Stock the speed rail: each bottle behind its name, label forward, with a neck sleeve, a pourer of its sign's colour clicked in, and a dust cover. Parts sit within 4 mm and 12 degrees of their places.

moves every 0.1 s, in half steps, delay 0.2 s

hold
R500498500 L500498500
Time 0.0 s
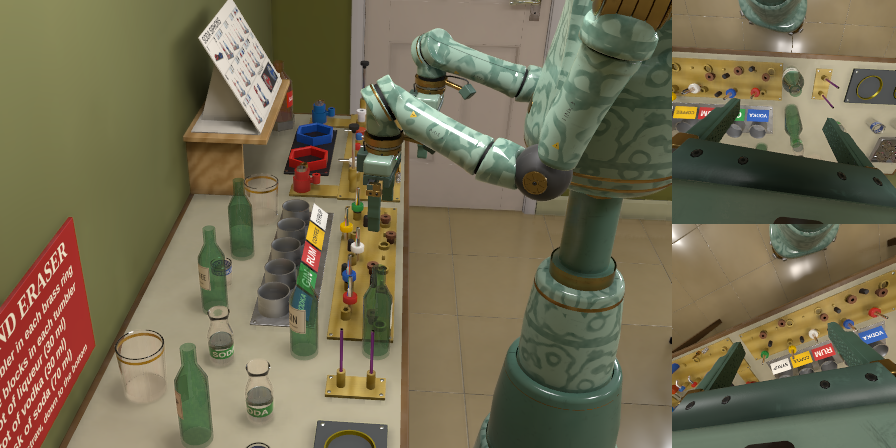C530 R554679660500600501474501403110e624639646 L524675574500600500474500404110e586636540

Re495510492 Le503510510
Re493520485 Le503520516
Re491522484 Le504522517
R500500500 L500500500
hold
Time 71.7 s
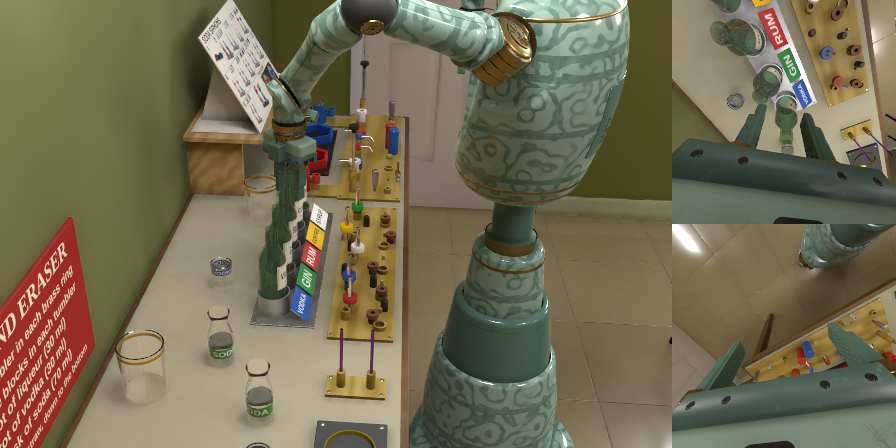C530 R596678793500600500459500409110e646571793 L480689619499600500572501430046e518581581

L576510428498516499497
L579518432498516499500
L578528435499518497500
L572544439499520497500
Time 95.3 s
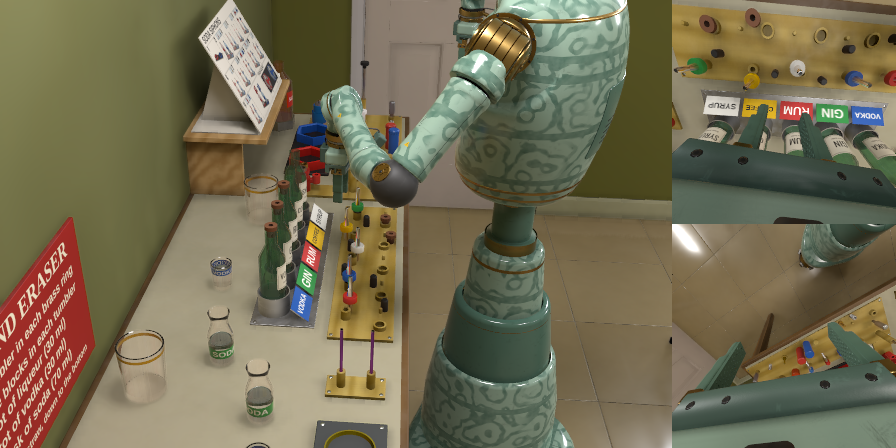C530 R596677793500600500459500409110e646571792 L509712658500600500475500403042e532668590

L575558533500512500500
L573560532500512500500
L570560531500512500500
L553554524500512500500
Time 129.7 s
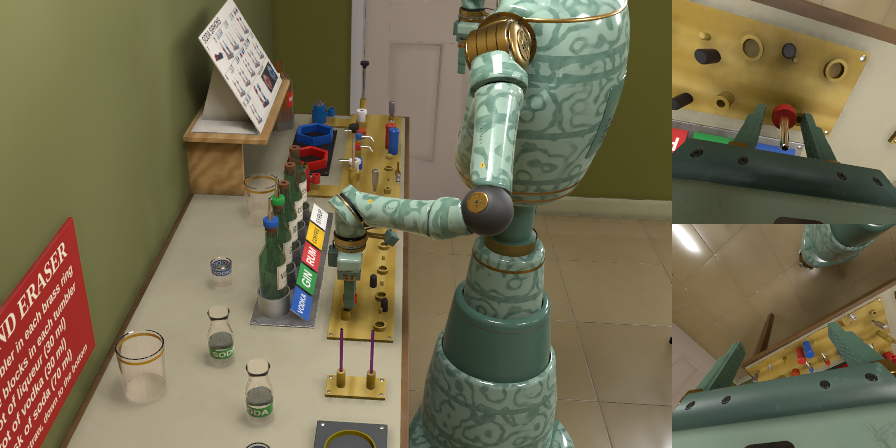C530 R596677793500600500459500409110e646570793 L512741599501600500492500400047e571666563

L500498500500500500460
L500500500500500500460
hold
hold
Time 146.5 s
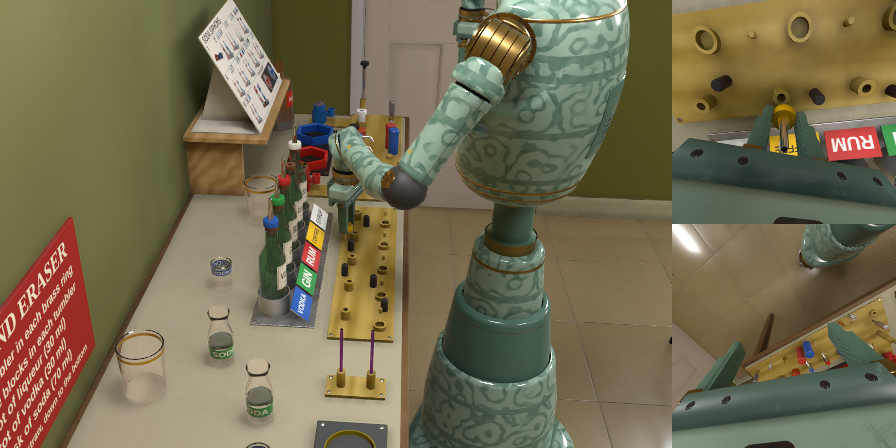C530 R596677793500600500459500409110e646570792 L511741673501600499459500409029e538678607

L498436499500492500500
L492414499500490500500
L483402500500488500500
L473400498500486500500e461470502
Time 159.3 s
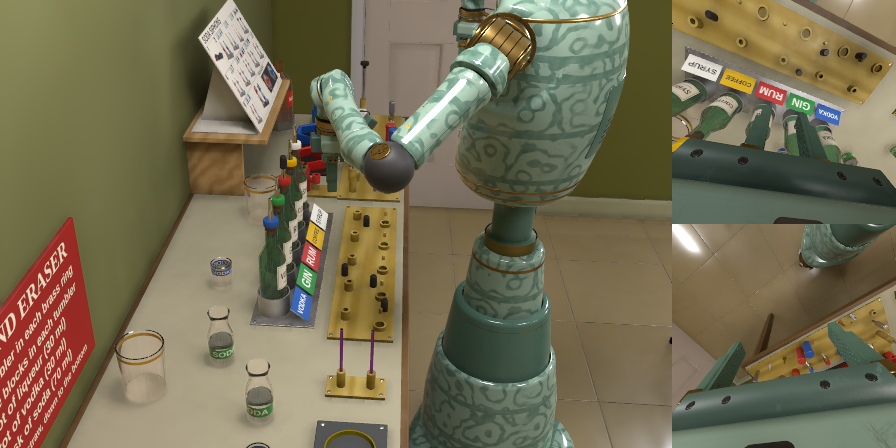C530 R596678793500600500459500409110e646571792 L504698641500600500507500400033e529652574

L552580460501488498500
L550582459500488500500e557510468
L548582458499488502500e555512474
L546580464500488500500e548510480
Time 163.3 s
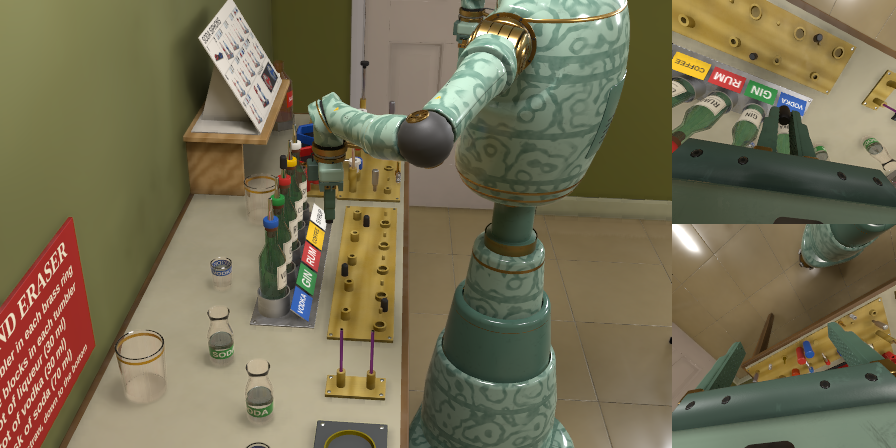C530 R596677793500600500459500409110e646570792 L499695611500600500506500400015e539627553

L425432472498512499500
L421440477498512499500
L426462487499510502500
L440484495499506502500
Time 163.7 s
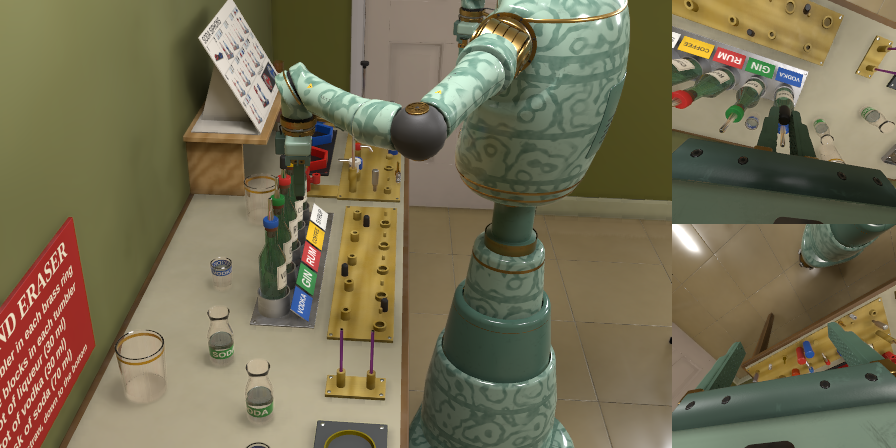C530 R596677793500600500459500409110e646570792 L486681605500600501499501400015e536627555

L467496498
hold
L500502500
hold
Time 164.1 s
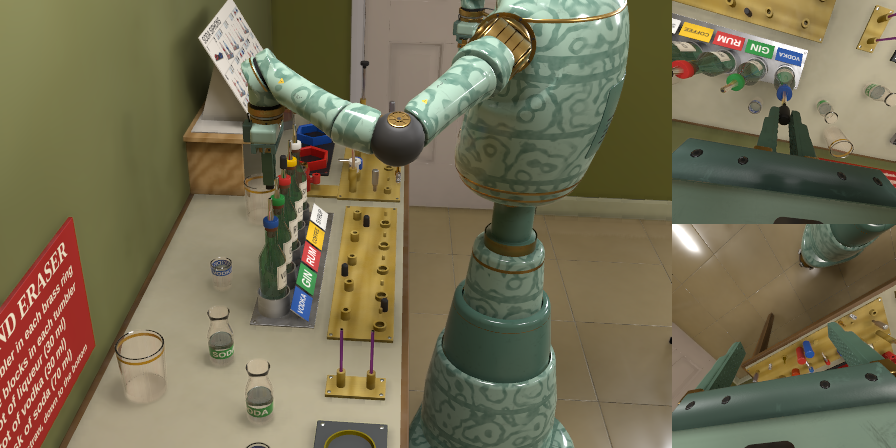C530 R596677793500600500459500409110e646570792 L471673603501600501492501400015e529632562

L500504500
L500514500e503516503
L503526499e506520502
L503534499
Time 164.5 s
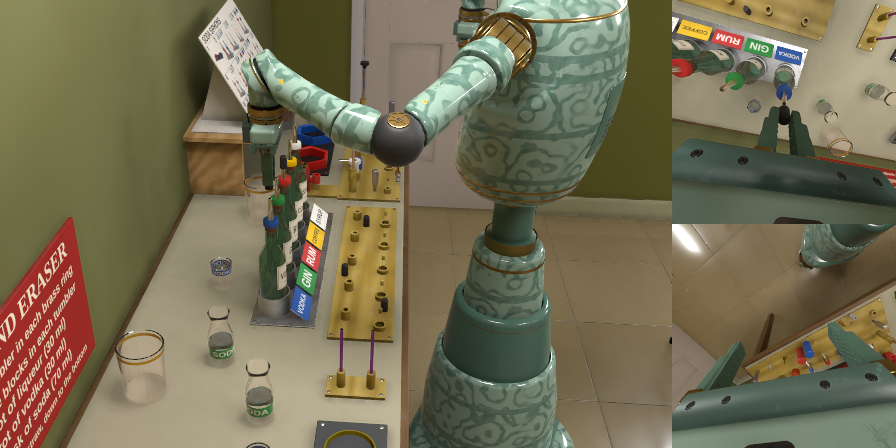C530 R596677793500600500459500409110e646570792 L471674603500600500492500400015e529632562

L501534498
L500534500
L502538501
L501542498
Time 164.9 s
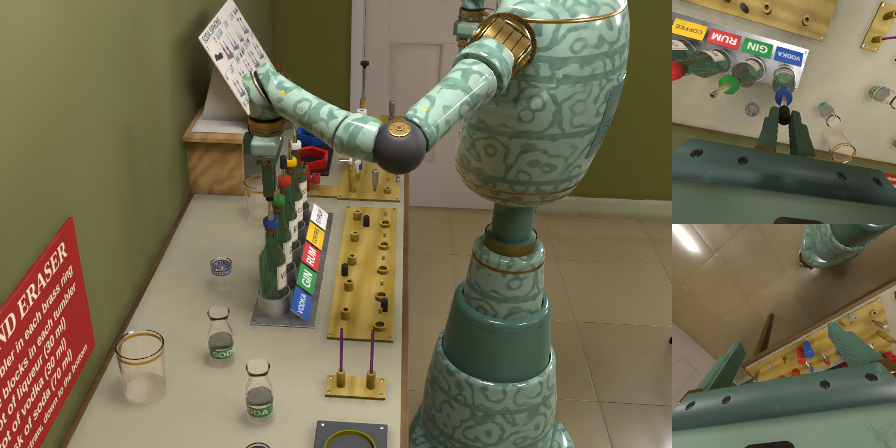C530 R596677793500600500459500409110e646570792 L471680603500600500492500400015e530636562

L501538498
L501526498
hold
L501522498499502497500
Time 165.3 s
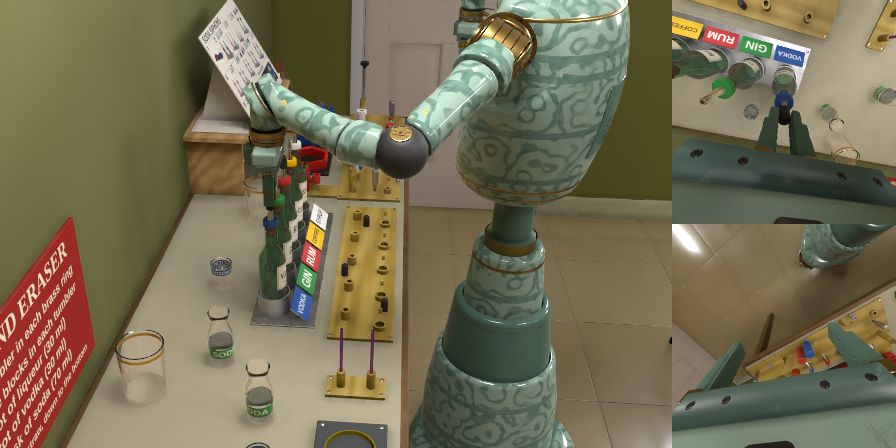C530 R596678793500600500459500409110e646570792 L471685603500600501492501400015e531639563

hold
hold
L501514498
L501506498499500497518
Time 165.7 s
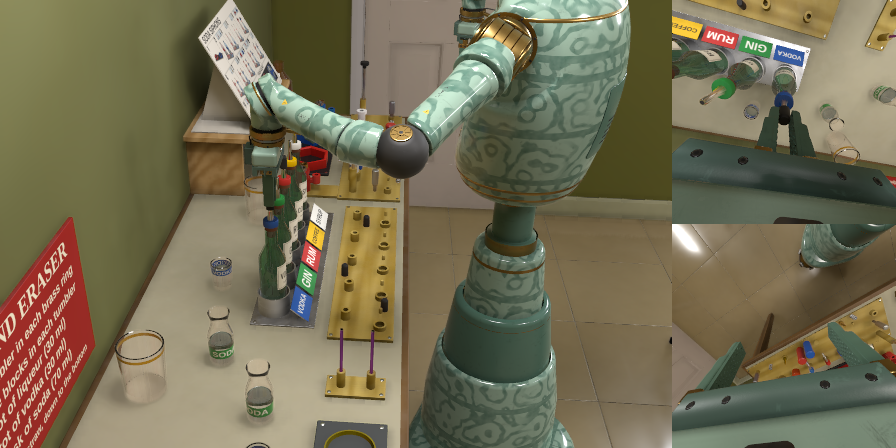C530 R596678793500600500459500409110e646571792 L471685603499600500492500400015e531639563

L501504498
hold
L502498501
hold
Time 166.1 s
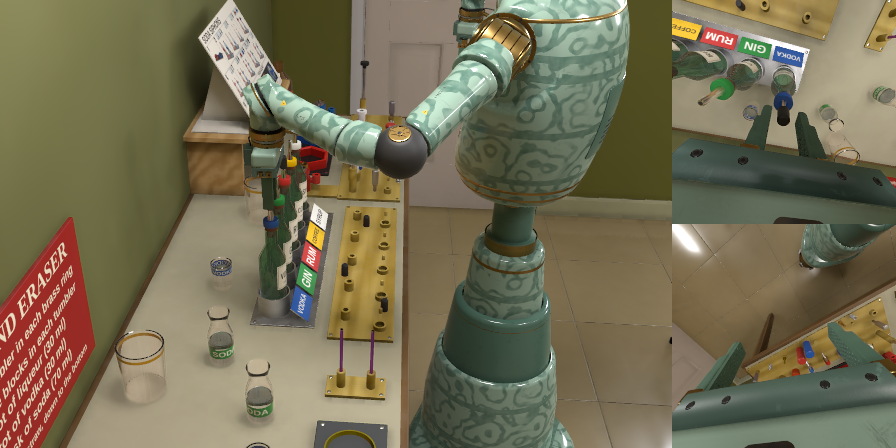C530 R596678793500600500459500409110e646571792 L471685603500600500492500400032e531639563

hold
hold
L527496497500488500500
L557496496500478500500
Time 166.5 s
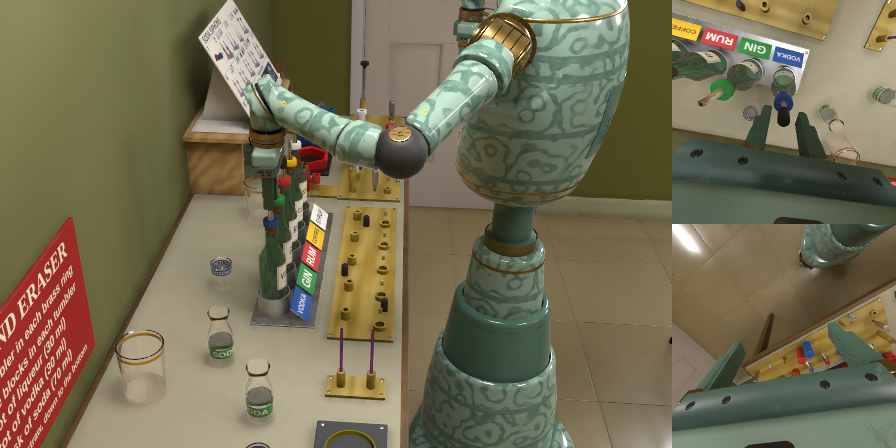C530 R596677793500600500459500409110e646570792 L471686603501600500492500400033e531639563

L575514494500470500500e541452453
L581536496500464500500e542446456
L581554496500462500500
L578566497500462500500
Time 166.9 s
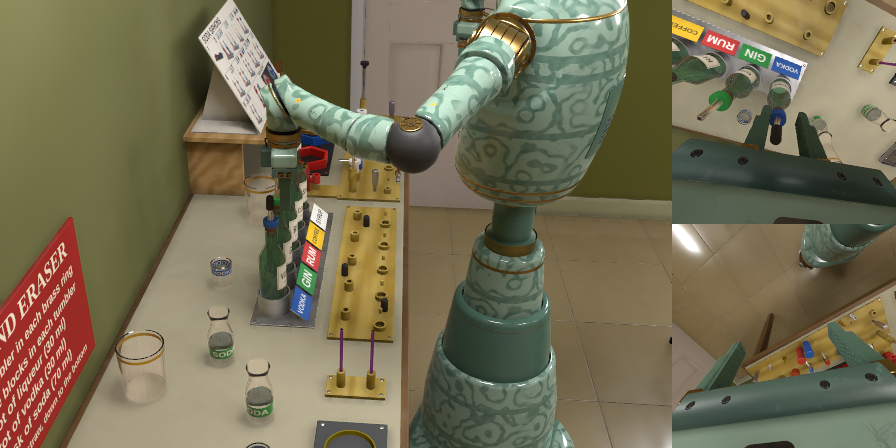C530 R596677793500600500459500409110e646570792 L481687602500600500507500400033e537632556

L575572498500464500500
L575574498501464498500
L574574498503462499500
L574576496502462501500
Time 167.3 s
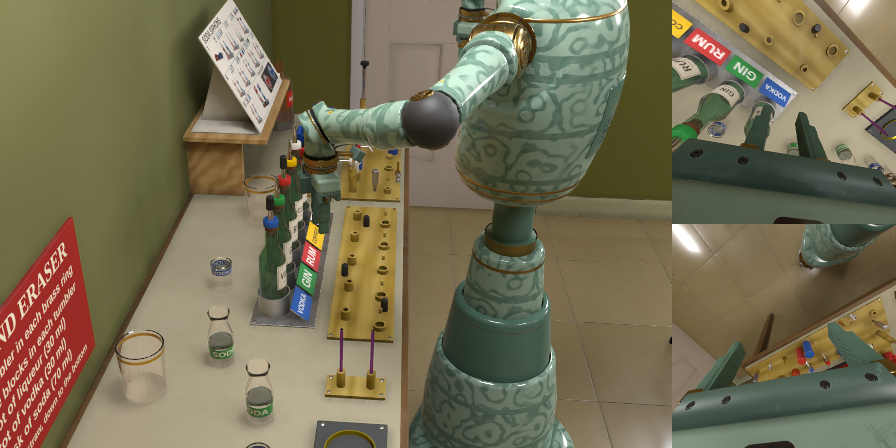C530 R596677793500600500459500409110e646570792 L498701601500600499535499406033e541618550

L574576498500464500500
L573576500500462500500
L570576496500462500500
L565574497500464500500
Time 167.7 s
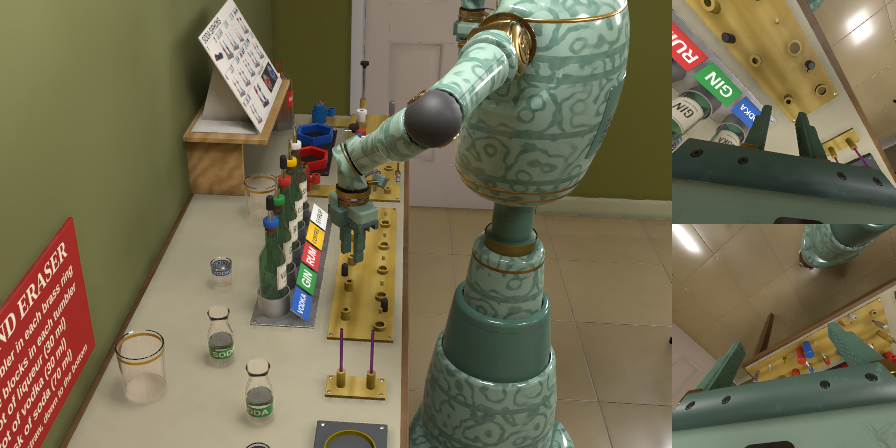C530 R596677793500600500459500409110e646570792 L513715601500600499557499418033e542620550

L550566497500470500500
L535552498499476502500
L517528500
L504506500500496500500
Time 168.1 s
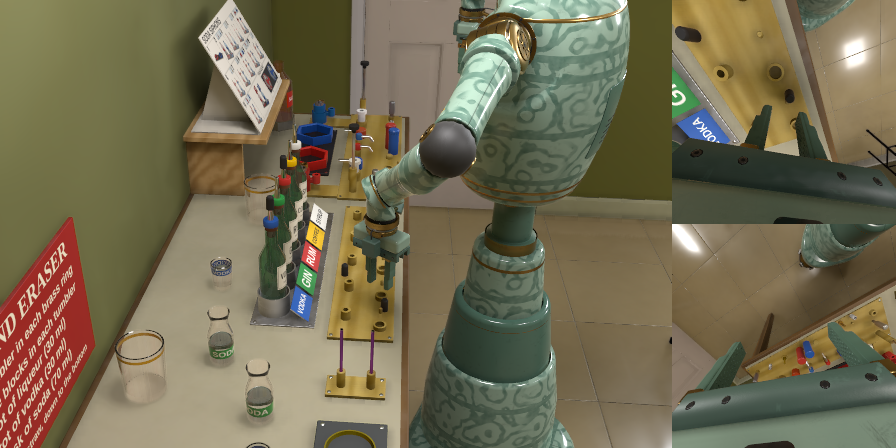C530 R596677793500600500459500409110e646570792 L528733600501600500579499438033e549632549

hold
hold
L499518502
L499536504502502501500
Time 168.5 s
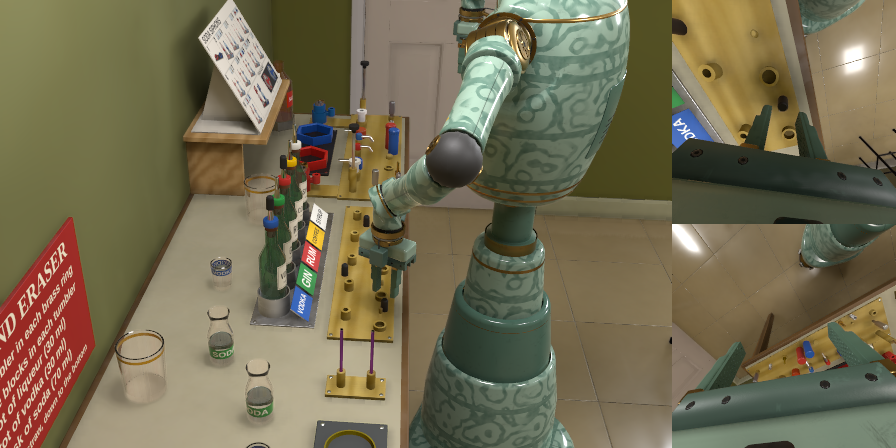C530 R596677793500600500459500409110e646570792 L531737600500600499582499443033e551636549

L499538504
L500530500
L498516499
L500504500
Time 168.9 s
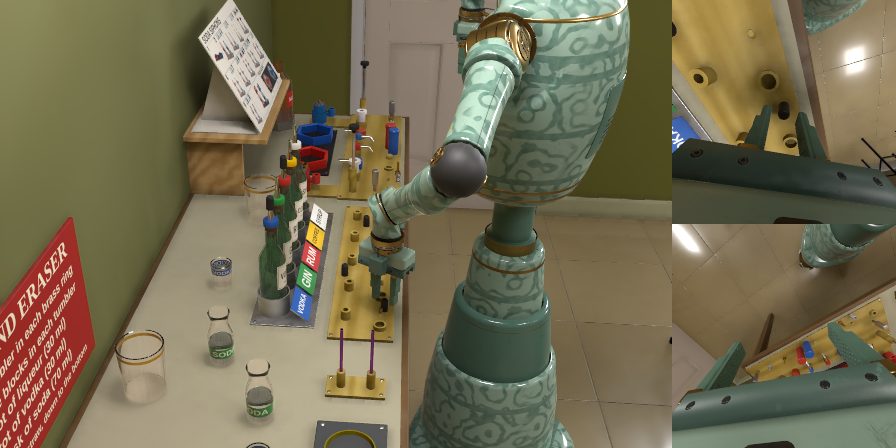C530 R596677793500600500459500409110e646570792 L530742601500600500582500443033e554642550

hold
L500500500500498500477
L500500500
L500498500500500500500
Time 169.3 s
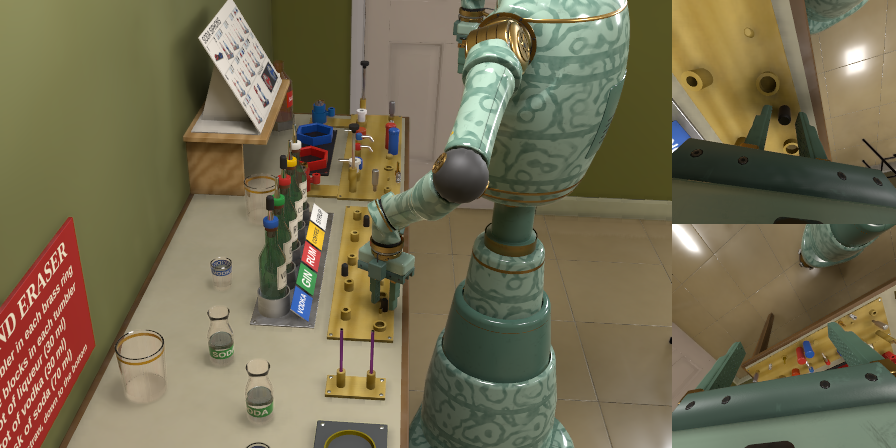C530 R596677793500600500459500409110e646570792 L530745601500600500582500442033e555644551

hold
hold
L500500500500500500494
hold
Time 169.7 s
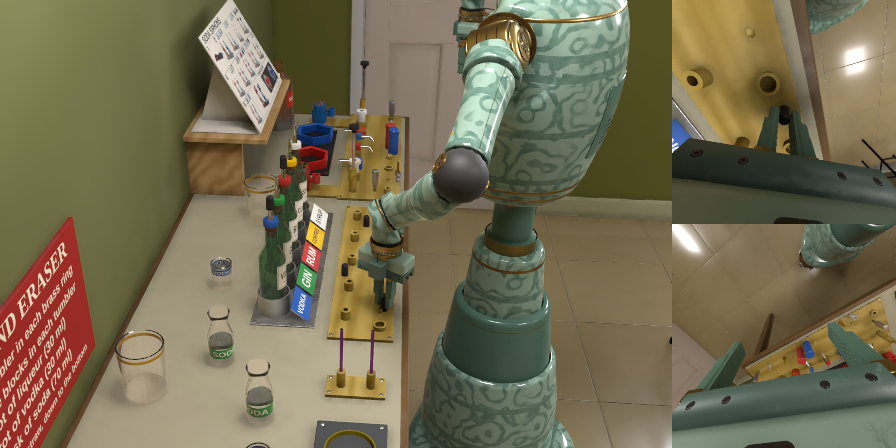C530 R596677793500600500459500409110e646570792 L530745601500600500582500443015e555644551

hold
L500472500500508500500
L498442499500518500500
L490420505500524500500
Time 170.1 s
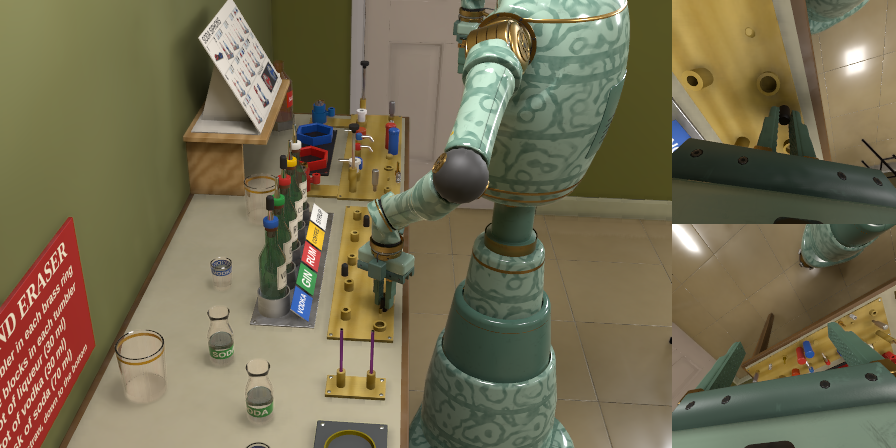C530 R596677793500600500459500409110e646570792 L530745601500600500582500443015e555644551

L478412513500528500500
L465412519501530498500
L452416525501530498500
L447422527500530500500
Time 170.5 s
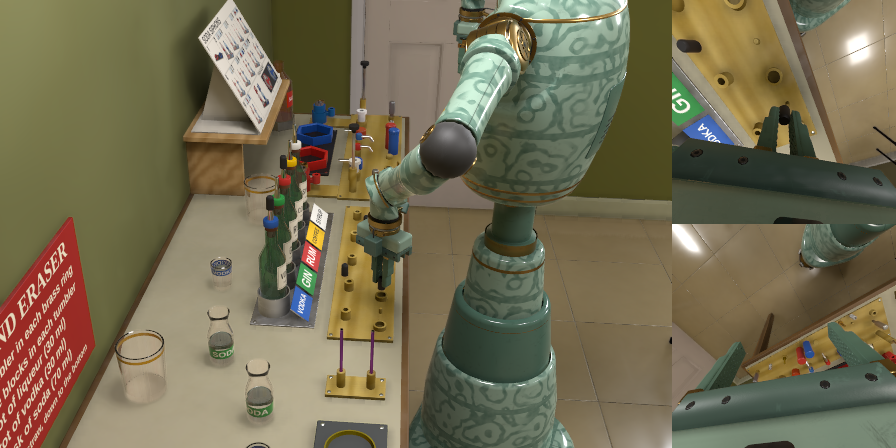C530 R596677793500600500459500409110e646570792 L529732601500600500573500432015e547629549

L441424531500530500500
L439426532500528500500
L439428532500528500500
L439428532500528500500
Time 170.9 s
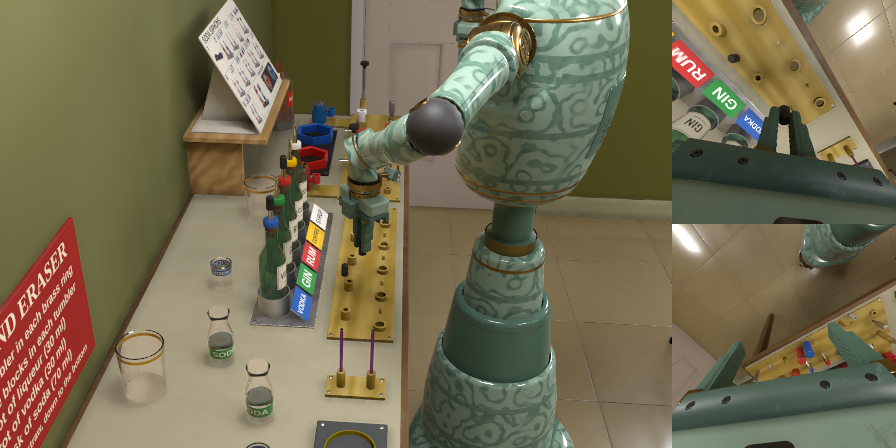C530 R596677793500600500459500409110e646570792 L516712608500600500554500416015e543622550

L439430532500528500500
L437430532500530500500
L437430532500530500500
L434430533500530500500
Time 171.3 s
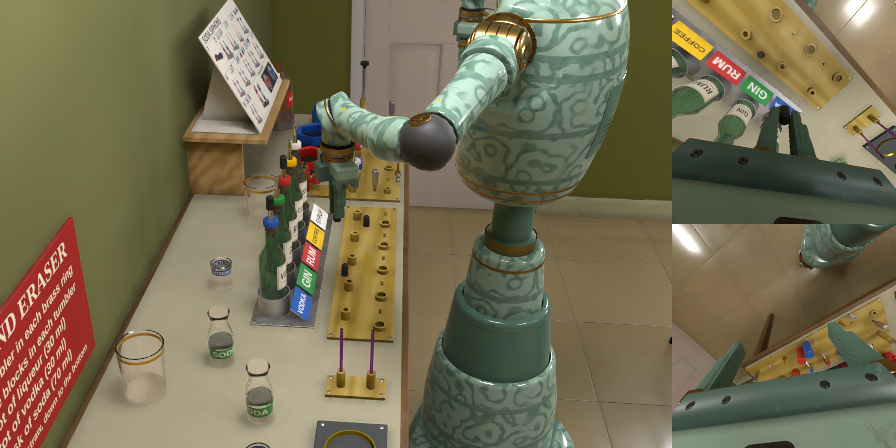C530 R596677793500600500459500409110e646570792 L503696615500600500534500406015e540631553

L434436533500528500500
L429442531500530500500
L423450529500530500500
L432468521499526502500e458514555
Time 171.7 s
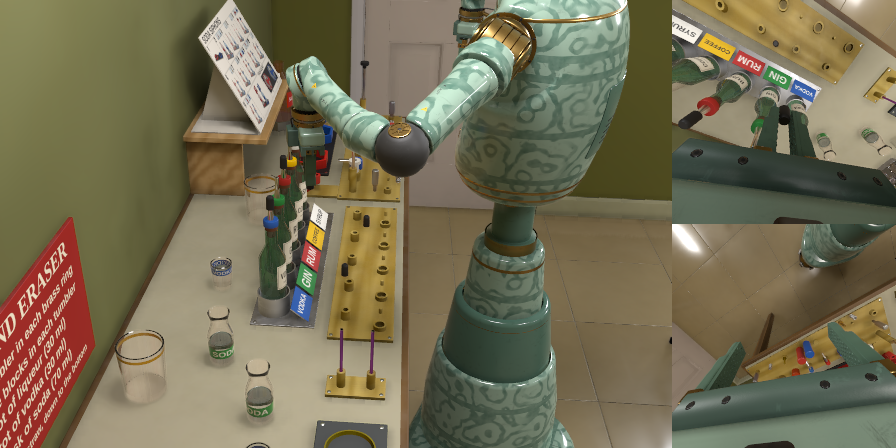C530 R596677793500600500459500409110e646570792 L489681622501600500512500401015e530637563

L448488513499518502500
L471496504501510503500
hold
hold
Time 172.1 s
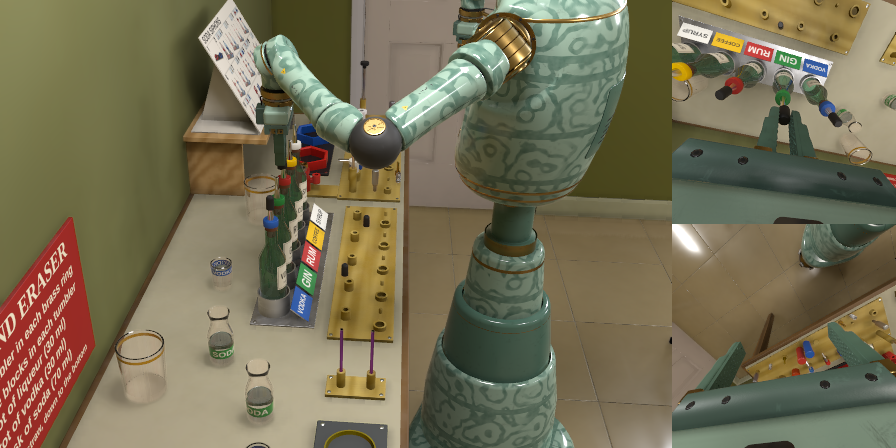C530 R596678793500600500459500409110e646570792 L474674626501600500493500400015e520640575

hold
hold
hold
L500514500
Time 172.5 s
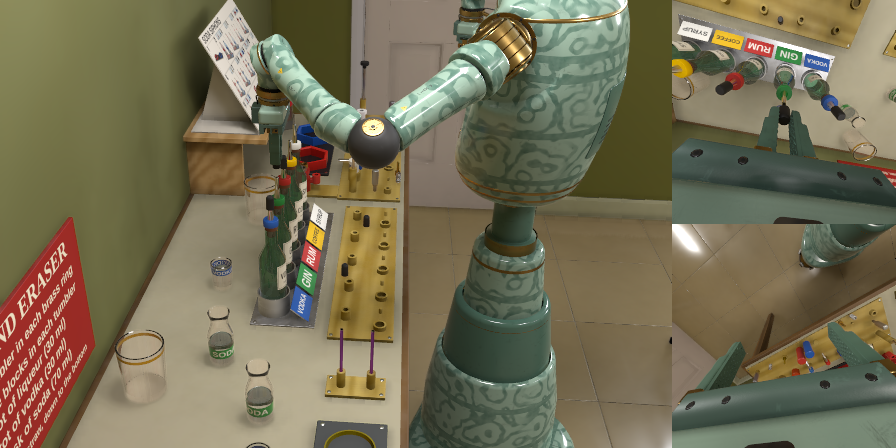C530 R596677793500600500459500409110e646570792 L473674626500600501491501400015e520640575

L500528500
L500534500
L500534500
L501534498
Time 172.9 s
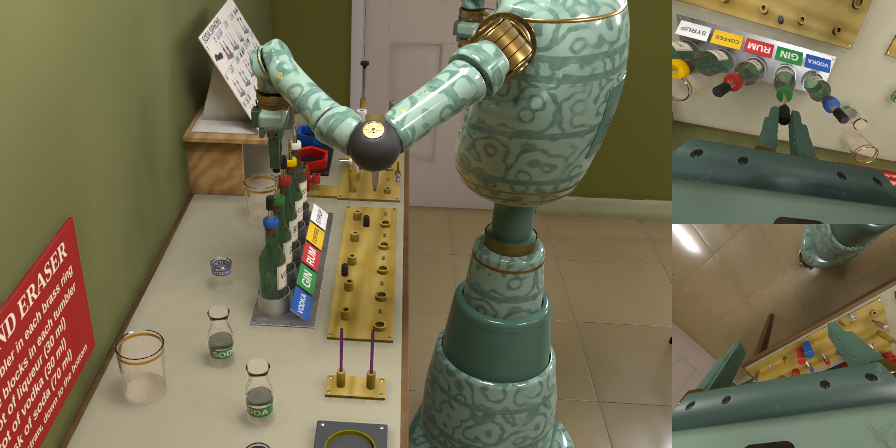C530 R596677793500600500459500409110e646570792 L473676627500600501492501400015e521642576

L503536499e510528508
L500538500
L501536498
L501524498
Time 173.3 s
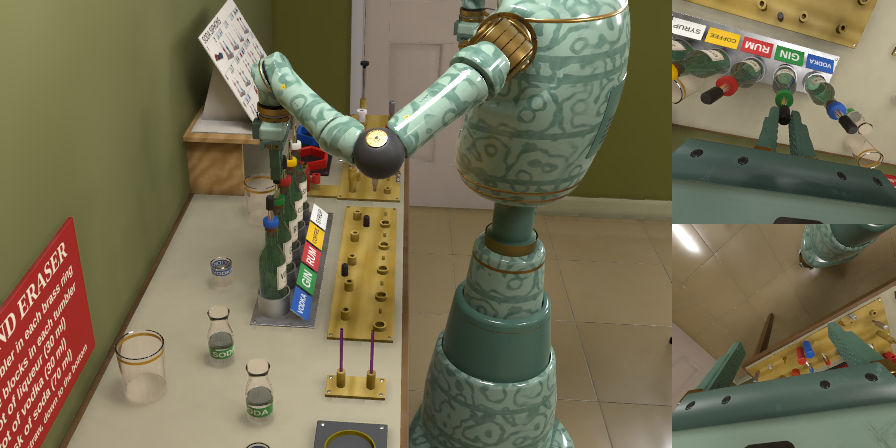C530 R596677793500600500459500409110e646571792 L473682626500600501492501400015e522646576

hold
L500522500499500497500
hold
hold
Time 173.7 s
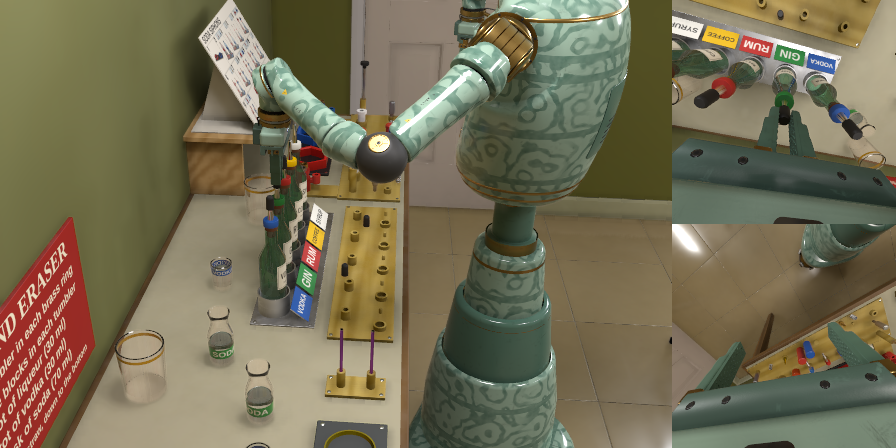C530 R596678793500600500459500409110e646571792 L473685627499600501492501400015e523648577

L501512498
L501504498499500497518
L500502500
hold
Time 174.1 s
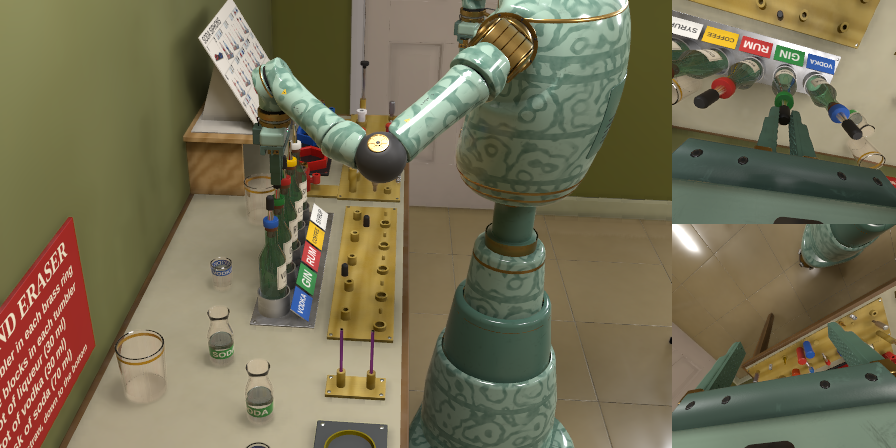C530 R596678793500600500459500409110e646571792 L473685626500600501492501400015e523648577

hold
hold
hold
hold
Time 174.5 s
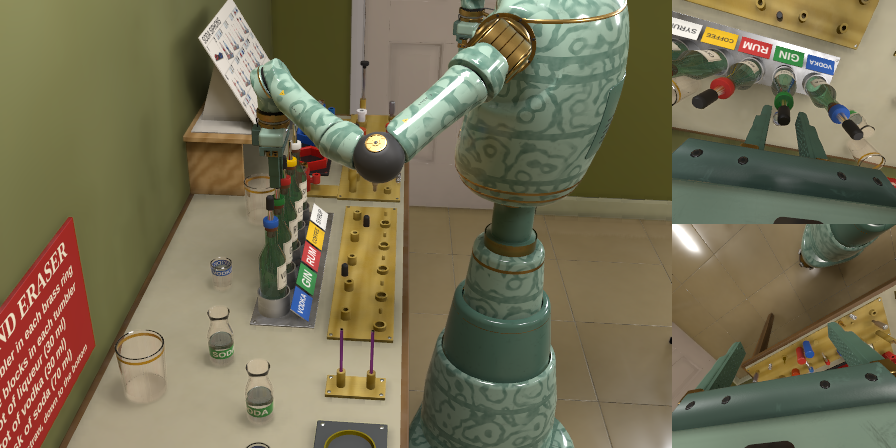C530 R596677793500600500459500409110e646570792 L473686626501600500492500400033e523648577

L529496498
L556498498
L568524502e533510470
L569556509
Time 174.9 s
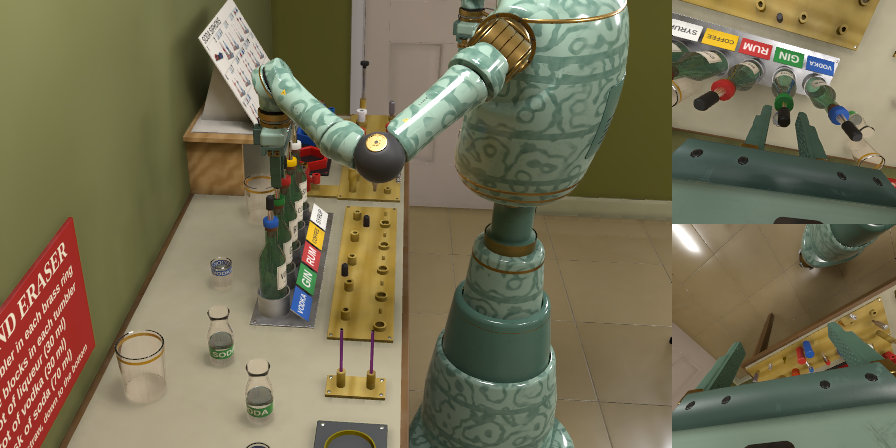C530 R596677793500600500459500409110e646570792 L474685627501600500492500400033e524647575

L562576512
L555584514
L550588515e542552507
L547586516e544554512
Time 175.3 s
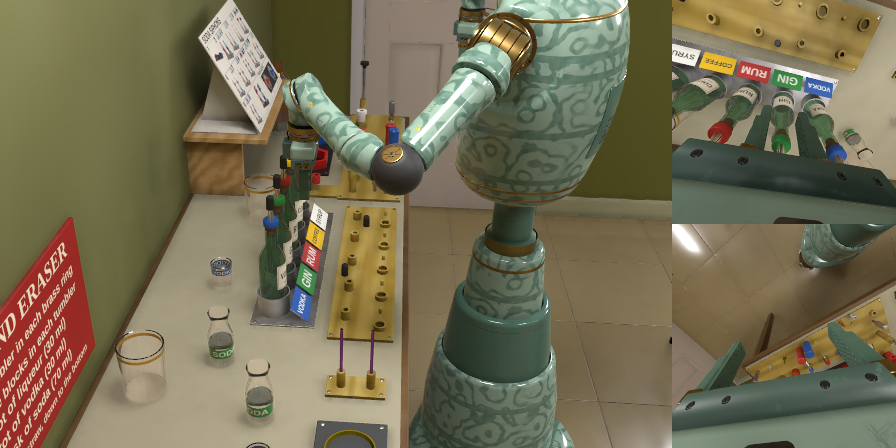C530 R596677793500600500459500409110e646570792 L490695628500600500492500400033e531652570

L546586515e544550512
L546586515e544546514
L544586512e545544517
L543586512
